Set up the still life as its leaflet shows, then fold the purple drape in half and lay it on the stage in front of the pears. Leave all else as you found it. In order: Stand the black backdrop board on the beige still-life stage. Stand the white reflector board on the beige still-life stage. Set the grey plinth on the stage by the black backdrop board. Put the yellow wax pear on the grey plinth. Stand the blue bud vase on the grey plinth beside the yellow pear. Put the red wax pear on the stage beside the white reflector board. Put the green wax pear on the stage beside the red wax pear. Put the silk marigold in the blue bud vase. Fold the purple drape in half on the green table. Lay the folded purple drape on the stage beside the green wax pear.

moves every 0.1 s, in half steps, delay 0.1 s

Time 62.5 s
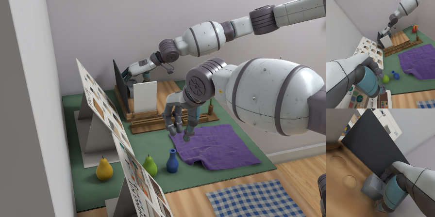C531 R465692616471593522406477473061t519515652i530595655m506599654e612612627 L514644455500600499557500418023t522464654i530420655m506420654e608573356

R506480494t502493500i500506500m500506500 L522500497
R518458485t503489500i500510500m500511500 L546500495
R536434476500498500500t502493500i500511500m500513500 L570498493
R554426468502496501500t501499501m500505501 L582496490
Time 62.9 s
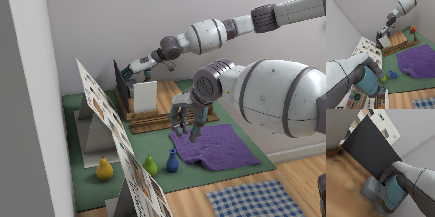C531 R469684613470593522407477473079t521506653i530604655m506609654e617610633 L523644455500600499557500418023t522464654i530420655m506420654e613572351

R564424463501496503500m500499501 L570498493
R568430458500494500500m500496500 L548500496e527490482
R568434458500494500500 L522502499
R569436454502494501500e546472546 L503500499
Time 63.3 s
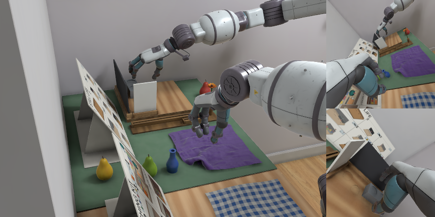C531 R483668605468592522408475469079t521508654i530607655m506608654e629607645 L534643453499600499557500418023t522464654i530420655m506420654e621571346

R566442445502492501500
R557444433502490501500
R543456418502490501500
R525470403502488501500
